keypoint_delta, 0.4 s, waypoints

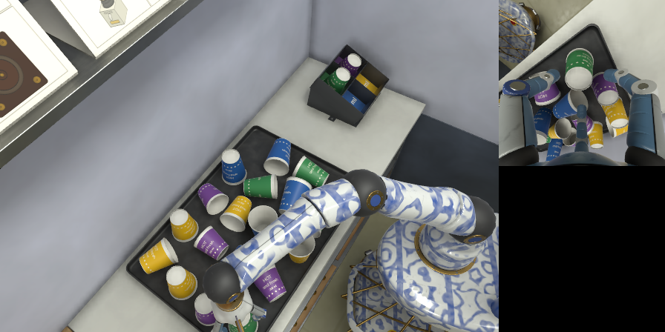R -104 975 232, 0 100 2, -99 -1 16, 76, tips 0 -46 147, 40 23 147, -40 23 146. Base. Camera 1111, -6 83 56, 100 7 0

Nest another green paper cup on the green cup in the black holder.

R505540504477500502523500495t500511500i491495500m509495500
